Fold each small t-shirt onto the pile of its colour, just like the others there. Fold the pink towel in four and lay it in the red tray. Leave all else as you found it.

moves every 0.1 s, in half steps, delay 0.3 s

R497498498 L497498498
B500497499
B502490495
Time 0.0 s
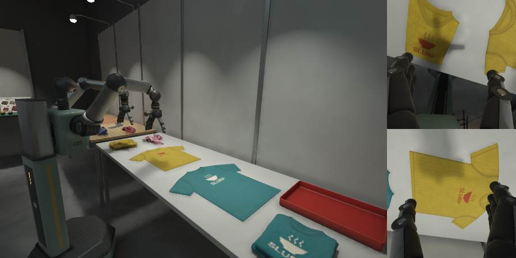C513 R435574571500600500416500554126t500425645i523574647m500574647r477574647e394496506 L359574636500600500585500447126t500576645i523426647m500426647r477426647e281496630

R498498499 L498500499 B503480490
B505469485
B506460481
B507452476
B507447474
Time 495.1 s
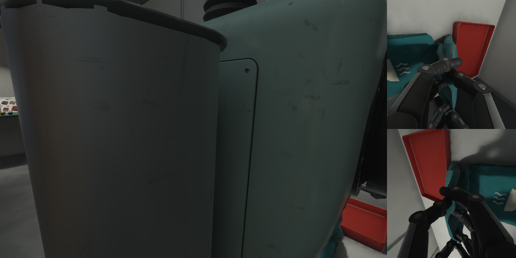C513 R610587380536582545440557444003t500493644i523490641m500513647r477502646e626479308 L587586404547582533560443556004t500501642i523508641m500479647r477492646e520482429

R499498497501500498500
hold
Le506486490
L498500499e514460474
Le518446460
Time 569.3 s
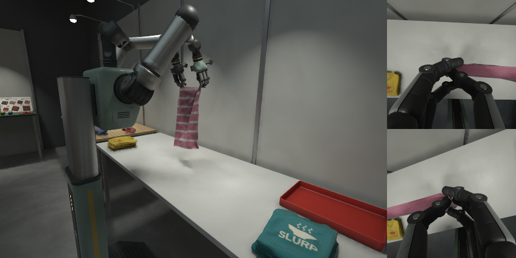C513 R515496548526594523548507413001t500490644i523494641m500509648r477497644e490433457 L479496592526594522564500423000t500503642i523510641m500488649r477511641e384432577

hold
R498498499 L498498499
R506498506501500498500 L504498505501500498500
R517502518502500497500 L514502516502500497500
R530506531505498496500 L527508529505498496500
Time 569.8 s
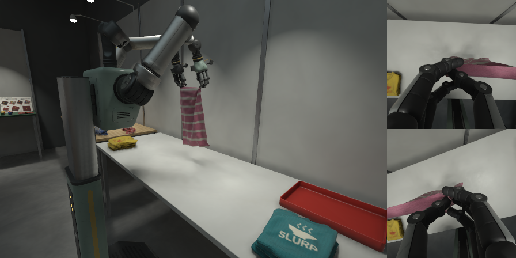C513 R516497549526594523548507413001t500490644i523494641m500509648r477497644e490433457 L479497592526594522564500423000t500503642i523510641m500488649r477511641e385433577

R539510539506498494500 L535512538506498494500
R543514541506498494500 L539514539507498493500
R541516540505498492500 L536514537505498492500
R536518537505498492500 L534516536505498492500
R534518536507500493500 L533518535507498493500
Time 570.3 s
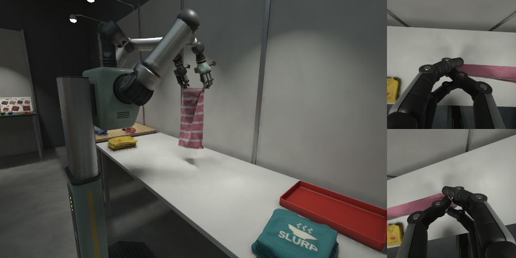C513 R526500559530592527550509414001t500490644i523494641m500509648r477497644e492436463 L488500601530592526565500424000t500503642i523510641m500488649r477511641e390435579

R537520535507500493500 L534520533507498493500
R538522533506498494500 L536522532507498493500
R540526534506498494500 L540526534507500493500
R542530535507500493500 L542530535504500493500
R540536537506500494500 L540536537504500493500
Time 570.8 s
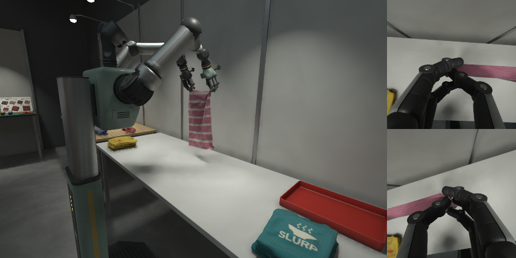C513 R536505569535588531551510415001t500490644i523494641m500509648r477497644e495441471 L499506611535588532566500425000t500503642i523510641m500488649r477511641e397440581

R539538536506500494500 L539538536507500493500
R533540530506500494500 L533540530507500493500e532544520
R525542520506500494500e524540522 L524544522504500493500
R514548511504500493500e526538511 L511548512503500495500
R503552502503500495500 L503550502
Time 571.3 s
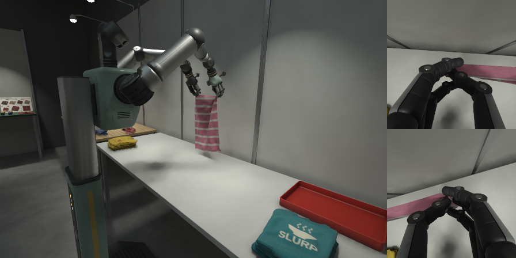C513 R547516579540585536552511415001t500490644i523494641m500509648r477497644e498449479 L510516621540584536566500425000t500503642i523510641m500488649r477511641e405449584

R496556495 L496556495
R493558493 L493560493501500498500
R486552489499500502500 L486554489500500500500
R480544483498500503500 L479544485498500503500
R469532471497500505500 L468532473495500504500
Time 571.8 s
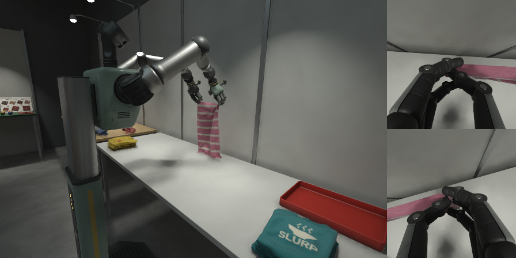C513 R548530579542583537552512416001t500490644i523494641m500509648r477497644e504456479 L510530622542583537566500425000t500503642i523510641m500488649r477511641e406456590

R457526459494500506500 L456526461494500506500
R452522456494500506500 L451520458496500507500
R453520459494500506500 L451520458496500507500
R456520461494500506500 L454522460494500506500
R461520464495500504500 L460520466495500504500
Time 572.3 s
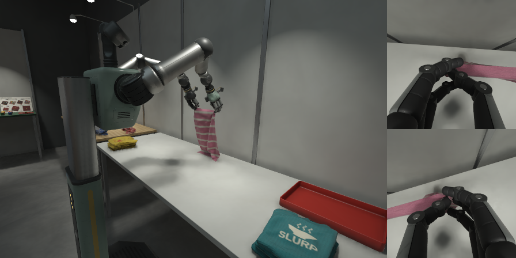C513 R539540572538586534552511415001t500490644i523494641m500509648r477497644e507457474 L502540614538586534566500425000t500503642i523510641m500488649r477511641e402456593

R474512477498500503500 L473512479498500503500
R489502491
hold
hold
hold
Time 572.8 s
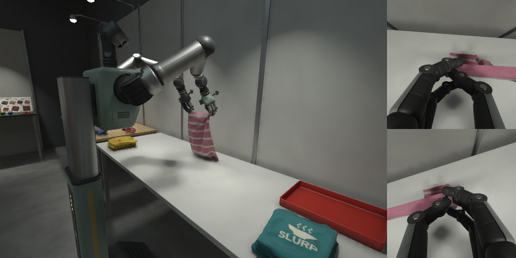C513 R531544565535588532551510415001t500490644i523494641m500509648r477497644e509457470 L494544607535588531566500425000t500503642i523510641m500488649r477511641e398456595

hold
R498498499
hold
hold
hold
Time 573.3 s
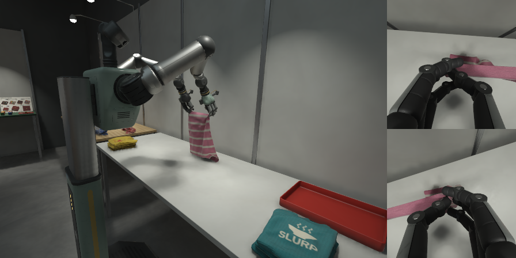C513 R532544565535588531551510415001t500490644i523494641m500509648r477497644e509457470 L494544607535588531566500425000t500503642i523510641m500488649r477511641e398456595

R498498499
R493500493 L493500493499500502500
R476508478498500503500 L476508478498500503500
R460514466495500504500 L460514466496500502500
R454516460495500504500e500494488 L454516460495500504500
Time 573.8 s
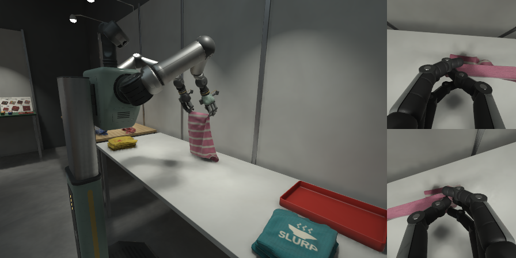C513 R531544565535588531551510415001t500490644i523494641m500509648r477497644e509457470 L493544607535588531566500425000t500503642i523510641m500488649r477511641e398456595

R454516460495500504500 L453516461497500505500
R456518461495500504500 L453520461497500505500e492496502
R456522461497500505500 L456522461497500505500
R458522462497500505500 L456522461496500507500
R459520460495500504500 L458520462495500504500
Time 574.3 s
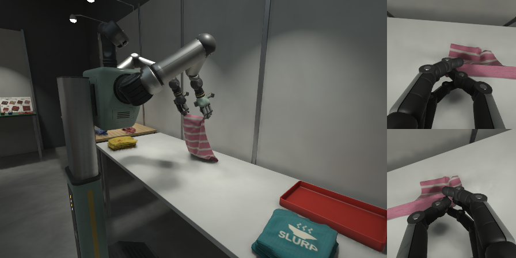C513 R520549555532591528551508414001t500490644i523494641m500509648r477497644e510456466 L482549597532591528566500425000t500503642i523510641m500488649r477511641e394455597

R456520461495500504500 L457520464495500504500
R456520461495500504500 L455522462497500505500
R456522461497500505500 L455522462497500505500
R458522462497500505500 L456522461495500504500
R458522462494500506500e500502500 L456522461494498506500e500502500
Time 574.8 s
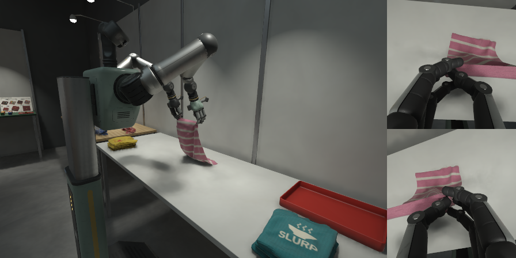C513 R507556543528593524551507414001t500491644i523494641m500509648r477497644e511457463 L470556585528593524566500425000t500503642i523510641m500488649r477511641e391456598

R458522462494500506500e499500502 L457522464496500507500
R456522461494500506500 L455522462496500507500
R456522461494500506500 L456522461494500506500
R458522462494500506500 L458524462494500506500
R458524462494500506500 L458524465496500507500
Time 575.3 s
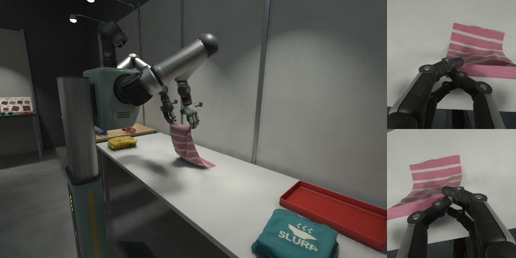C513 R496562533523595520550506414001t500491644i523494641m500509648r477497644e512457462 L458562575523595520566500425000t500503642i523510641m500488649r477511641e391456599

R460526463494500506500 L458524465496500507500
R460526463497500505500 L460526463494500506500
R460528463497500505500e501510513 L460528463494500506500e514510500
R460530466494500506500 L458530465497500505500
R460532466494500506500 L460532466497500505500
